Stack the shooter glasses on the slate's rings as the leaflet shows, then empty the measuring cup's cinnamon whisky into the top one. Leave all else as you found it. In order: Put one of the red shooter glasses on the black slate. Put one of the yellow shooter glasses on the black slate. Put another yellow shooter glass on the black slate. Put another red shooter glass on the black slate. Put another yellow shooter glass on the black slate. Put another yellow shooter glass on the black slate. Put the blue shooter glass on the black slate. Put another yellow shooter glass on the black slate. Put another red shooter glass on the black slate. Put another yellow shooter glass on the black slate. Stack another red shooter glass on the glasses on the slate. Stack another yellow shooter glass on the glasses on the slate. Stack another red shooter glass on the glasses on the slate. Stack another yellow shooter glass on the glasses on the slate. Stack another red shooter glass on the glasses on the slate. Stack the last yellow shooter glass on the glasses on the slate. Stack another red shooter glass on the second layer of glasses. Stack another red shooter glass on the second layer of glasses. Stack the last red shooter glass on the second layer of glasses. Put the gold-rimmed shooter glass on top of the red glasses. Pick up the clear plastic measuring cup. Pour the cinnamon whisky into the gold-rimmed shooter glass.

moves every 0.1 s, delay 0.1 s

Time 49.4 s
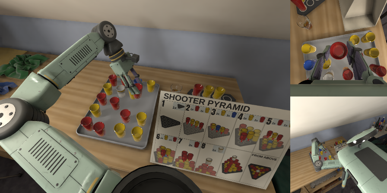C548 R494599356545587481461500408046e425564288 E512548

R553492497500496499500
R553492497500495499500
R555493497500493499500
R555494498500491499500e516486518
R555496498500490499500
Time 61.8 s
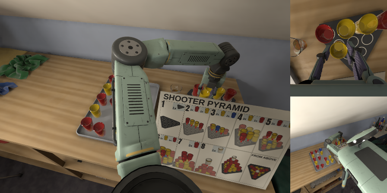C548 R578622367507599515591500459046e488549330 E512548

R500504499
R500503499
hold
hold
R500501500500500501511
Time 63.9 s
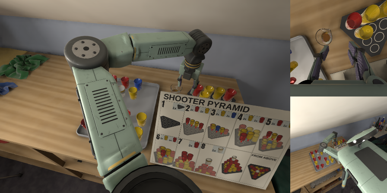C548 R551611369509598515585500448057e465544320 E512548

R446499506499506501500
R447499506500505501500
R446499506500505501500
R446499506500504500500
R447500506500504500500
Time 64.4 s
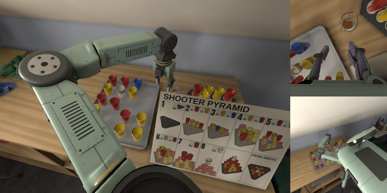C548 R520610372511598514579500438057e446546308 E512548

R448501506500504500500
R447501506499503501500
R449502506499503501500
R457502505
R464503504500502500500
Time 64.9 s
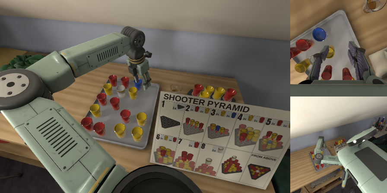C548 R493611375512599512575500433057e433550296 E512548

R472503503
R482502502
R492501501
hold
hold
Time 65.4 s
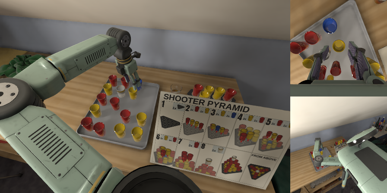C548 R483612376512598512574499433057e429552291 E512548

hold
R500508500501500501504
R500517500
R500524500
R501524500
R501521499
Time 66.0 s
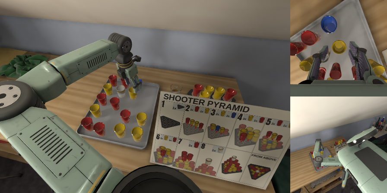C548 R483618376511599513574501433061e429555291 E512548

R500517500
R500509500
hold
hold
hold
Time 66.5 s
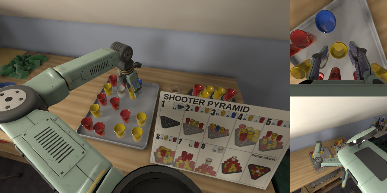C548 R483625376511599513574501433061e428558292 E512548

R499500500500501500479
hold
hold
hold
hold
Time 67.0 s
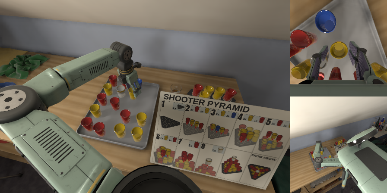C548 R483625376511599513573501432061e428558292 E512548

hold
hold
hold
hold
hold
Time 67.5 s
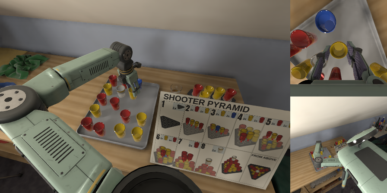C548 R483625376511599513573501432046e428558292 E512548

R500495500500499500492e499502499
R500486500e500497499
R501476500500500500500
R502467500
R511466497
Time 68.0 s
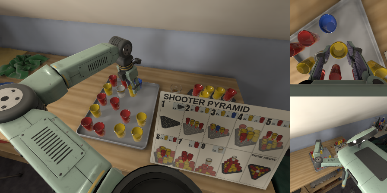C548 R483618376511598513574501432046e428557291 E512548

R525470493
R539481489500502500500
R546495486500504500500
R550504485500504500500
R551506484
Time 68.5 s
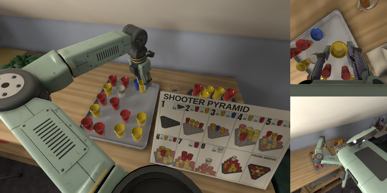C548 R500608371511599513571501430046e433549295 E512548

R551506484
R551506483499498499500
R550506484499496499500
R550506485500494500500
R552505485500493500500
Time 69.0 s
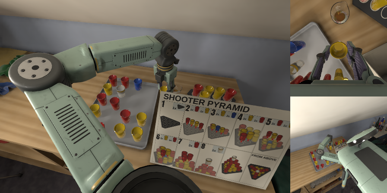C548 R527612363511599513573501432046e443546305 E512548

R552504485500492499500
R552503485500491499500
R550502486500491500500
R552501487500492500500e540505525
R553502488500492499500e540514525
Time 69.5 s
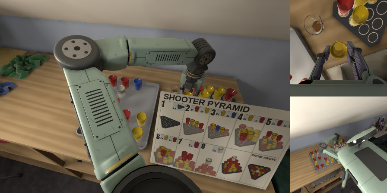C548 R551613356509599514582501443046e461542318 E512548

R552502490500493499500e544511522
R552502492501494500500e548502517
R552503495501494500500e550501514
R552504499501495499500
R548505503500496499500
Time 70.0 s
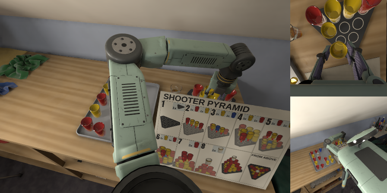C548 R581615351507599516589501455046e486546328 E512548

R543506506500497500500
R534507508501498500500
R525507509501499499500
R516504508
R507502504
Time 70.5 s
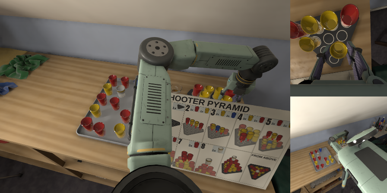C548 R600618355506599516591501459046e506549331 E512548

R501500501
hold
hold
hold
R505501506
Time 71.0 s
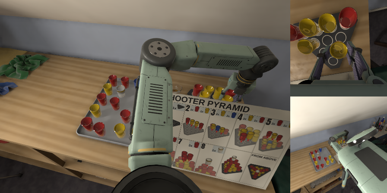C548 R601619355507598516591500459046e508550331 E512548

R509503511500499500500
R512506514
R511507513
R507507508
R502507502
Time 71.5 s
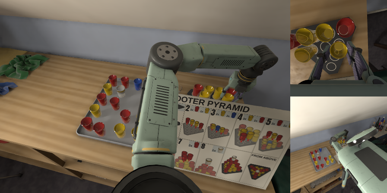C548 R606621361506599516591500460046e513553332 E512548

R500506500
R499505500
hold
hold
R500500500499500500511
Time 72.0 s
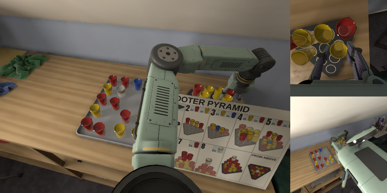C548 R606624361507598516591501459046e514554332 E512548

hold
hold
hold
R500499500
R500491499
